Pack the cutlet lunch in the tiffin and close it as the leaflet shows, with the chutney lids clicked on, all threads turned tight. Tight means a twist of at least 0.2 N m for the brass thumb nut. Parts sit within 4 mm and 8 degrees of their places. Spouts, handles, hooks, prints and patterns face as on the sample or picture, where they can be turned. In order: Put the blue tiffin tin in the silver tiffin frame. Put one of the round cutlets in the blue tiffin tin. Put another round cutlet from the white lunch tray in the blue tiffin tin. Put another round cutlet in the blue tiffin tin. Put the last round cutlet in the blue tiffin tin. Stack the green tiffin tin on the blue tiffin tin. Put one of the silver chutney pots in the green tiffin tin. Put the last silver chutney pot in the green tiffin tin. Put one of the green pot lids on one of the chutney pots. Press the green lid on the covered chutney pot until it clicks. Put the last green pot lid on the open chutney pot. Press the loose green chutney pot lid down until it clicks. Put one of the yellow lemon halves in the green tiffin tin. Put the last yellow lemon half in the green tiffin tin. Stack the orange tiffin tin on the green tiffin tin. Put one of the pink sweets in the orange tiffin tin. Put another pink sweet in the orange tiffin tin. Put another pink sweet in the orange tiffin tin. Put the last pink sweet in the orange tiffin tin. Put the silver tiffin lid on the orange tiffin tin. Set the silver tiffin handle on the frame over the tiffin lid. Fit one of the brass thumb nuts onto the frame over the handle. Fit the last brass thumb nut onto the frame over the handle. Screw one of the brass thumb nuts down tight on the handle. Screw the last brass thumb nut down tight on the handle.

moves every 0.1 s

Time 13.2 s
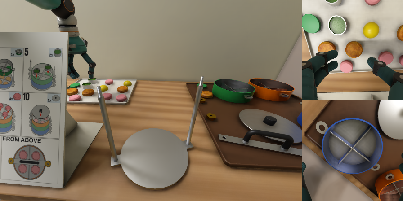C531 R630539310506600506426500567126t500407634i512591635m488591635e604472236 L428544372500600500599500483055t500537645i512464647m488464647e405460305 E524530

R501508500
R502517500 L500500500
R501522500
R501522500
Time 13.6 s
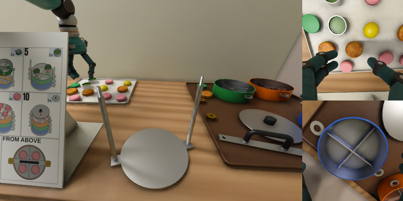C531 R631546310506600506426500568126t500407634i512591635m488591635e603475237 L428544372500600500599500483055t500537645i512464647m488464647e405460305 E524530

R501520500
R500517500
R500515500
R500513500
